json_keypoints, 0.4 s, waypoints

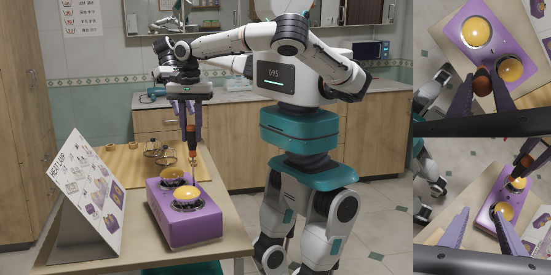R 408 -157 306, -1 57 -82, 97 21 14, 50. L 473 26 271, 1 1 -100, 74 -68 0, 31. Base. Camera 955 1045 625, -44 -84 -30, -88 47 -4
{"right": {"points": [409.3, -226.3, 404.7, 374.6, -164.9, 301.6, 442.2, -150.0, 311.3]}, "left": {"points": [471.8, 24.0, 391.1, 492.1, 8.4, 271.1, 454.4, 43.0, 271.1]}, "base": [0.0, 0.0, 0.000]}

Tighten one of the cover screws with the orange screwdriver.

{"right": {"points": [409.3, -226.6, 404.7, 374.7, -165.0, 301.6, 442.2, -150.2, 311.4]}, "left": {"points": [472.3, 23.8, 386.8, 482.7, 22.8, 266.8, 463.2, 28.8, 266.8]}}
